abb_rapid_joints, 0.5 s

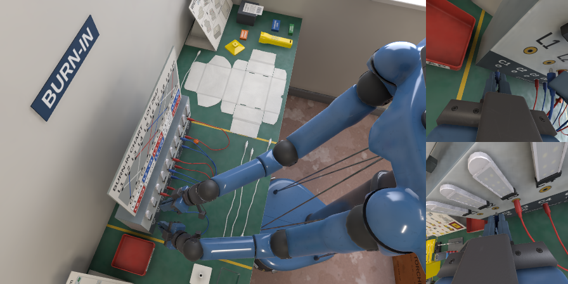R joints -41 38 56 -19 -46 60, 665 231 927, 71 31 -64, 0 -90 -44, 11. L joints 19 15 77 36 -57 -19, 664 296 843, 71 -29 -65, 0 -91 41, 11. Torso joints 686. Base. Camera 437 434 2066, 10 -42 -90, -96 -27 2
T_ROB_R: MoveAbsJ [-41.4,37.8,55.9,-19.0,-46.2,59.5], vmax, fine, tool0;
T_ROB_R: g_MoveTo 10.6;
T_ROB_L: MoveAbsJ [18.7,15.3,77.3,36.4,-56.7,-18.8], vmax, fine, tool0;
T_ROB_L: g_MoveTo 10.6;
Set_torso [686.3];
Set_base [0.0,0.0,0.0];

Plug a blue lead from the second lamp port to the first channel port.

T_ROB_R: MoveAbsJ [-41.3,38.4,54.7,-19.0,-45.6,59.6], vmax, fine, tool0;
T_ROB_R: g_MoveTo 0.0;
T_ROB_L: MoveAbsJ [18.5,15.8,76.5,36.4,-56.4,-18.8], vmax, fine, tool0;
T_ROB_L: g_MoveTo 0.0;
Set_base [0.1,0.0,0.0];
